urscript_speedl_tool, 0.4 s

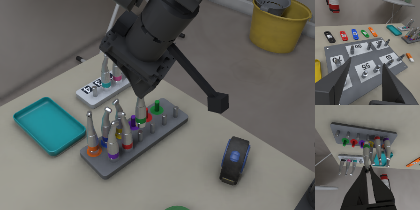R -14 384 433, -41 86 32, -45 11 -88, 11. L -320 394 -31, -20 43 88, 97 -4 24, 75. Camera 528, 2 69 72, 100 -2 0

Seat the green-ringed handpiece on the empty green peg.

speedl(in_tool([-0.013, -0.156, 0.014, -0.01, -0.01, 0.00]), a=5) # right
rq_move(251) # right
speedl(in_tool([0.000, 0.000, 0.000, 0.00, 0.00, 0.00]), a=5) # left
rq_move(0) # left
